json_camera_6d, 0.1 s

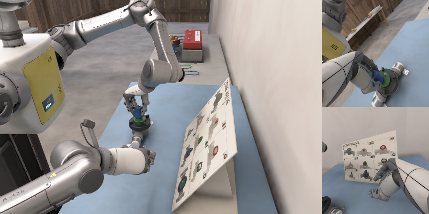R -55 142 704, 16 16 97, 98 8 -17, 16, tips 15 28 134, 17 74 135, 7 47 80, -11 44 71. L -91 18 962, 3 85 53, 84 26 -47, 24, tips 15 -30 134, 26 -71 135, 6 -70 135, -11 -47 60. Base. Camera 637, -2 -85 -52
{"right": {"position": [-0.055, 0.142, 0.704], "rotation": [0.103, -0.984, 0.142, 0.982, 0.078, -0.172], "gripper": 0.016, "thumb": [0.015, 0.028, 0.134], "index": [0.017, 0.074, 0.135], "middle": [0.007, 0.047, 0.080], "ring": [-0.011, 0.044, 0.071]}, "left": {"position": [-0.091, 0.018, 0.962], "rotation": [0.541, -0.462, 0.703, 0.840, 0.264, -0.473], "gripper": 0.024, "thumb": [0.015, -0.030, 0.134], "index": [0.026, -0.071, 0.135], "middle": [0.006, -0.070, 0.135], "ring": [-0.011, -0.047, 0.060]}, "base": [0.000, 0.000, 0.000]}

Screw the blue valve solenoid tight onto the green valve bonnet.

{"right": {"position": [-0.056, 0.142, 0.704], "rotation": [0.102, -0.984, 0.143, 0.982, 0.077, -0.173], "gripper": 0.016, "thumb": [0.015, 0.028, 0.134], "index": [0.017, 0.073, 0.135], "middle": [0.007, 0.047, 0.080], "ring": [-0.011, 0.044, 0.072]}, "left": {"position": [-0.092, 0.019, 0.962], "rotation": [0.897, -0.267, 0.352, 0.439, 0.457, -0.773], "gripper": 0.009, "thumb": [0.015, -0.048, 0.128], "index": [0.024, -0.061, 0.132], "middle": [0.007, -0.063, 0.132], "ring": [-0.011, -0.046, 0.060]}, "base": [0.000, 0.000, 0.000]}
